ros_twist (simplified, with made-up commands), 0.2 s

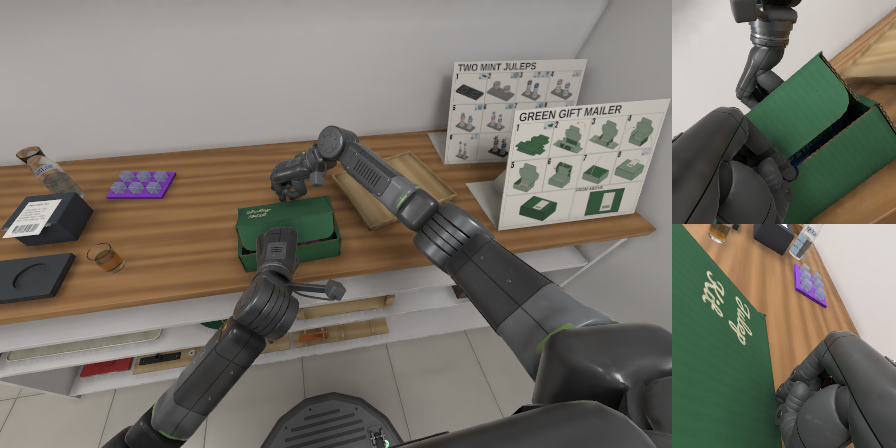R 614 6 868, 1 18 -98, 40 90 17, 0, tips 21 44 80, 17 49 125, 6 43 74, -10 40 66, -22 39 60. L 443 5 878, 46 -6 -89, -88 12 -46, 0, tips 21 -44 80, 16 -54 126, 6 -43 74, -10 -40 66, -22 -39 60. Base. Head -12 48. Camera 87 -16 1385, 63 -14 -77, -21 -98 1

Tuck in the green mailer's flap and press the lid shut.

right_twist: {linear: {x: 0.000, y: 0.000, z: 0.000}, angular: {x: 0.00, y: 0.00, z: 0.00}}
right_gripper: {position: 0.000}
right_thumb: {thumb_x: 0.000, thumb_y: 0.000, thumb_z: 0.000}
right_index: {index_x: 0.001, index_y: 0.007, index_z: 0.004}
right_middle: {middle_x: 0.000, middle_y: 0.000, middle_z: 0.000}
right_ring: {ring_x: 0.000, ring_y: 0.000, ring_z: 0.000}
right_little: {little_x: 0.000, little_y: 0.000, little_z: 0.000}
left_twist: {linear: {x: -0.015, y: 0.001, z: -0.052}, angular: {x: 0.04, y: 0.17, z: 0.00}}
left_gripper: {position: 0.000}
left_thumb: {thumb_x: 0.000, thumb_y: 0.000, thumb_z: 0.000}
left_index: {index_x: 0.003, index_y: 0.013, index_z: -0.002}
left_middle: {middle_x: 0.000, middle_y: 0.000, middle_z: 0.000}
left_ring: {ring_x: 0.000, ring_y: 0.000, ring_z: 0.000}
left_little: {little_x: 0.000, little_y: 0.000, little_z: 0.000}
cmd_vel: {linear: {x: 0.000, y: 0.000}, angular: {z: 0.00}}
head: {pan: 0.00, tilt: 0.00}
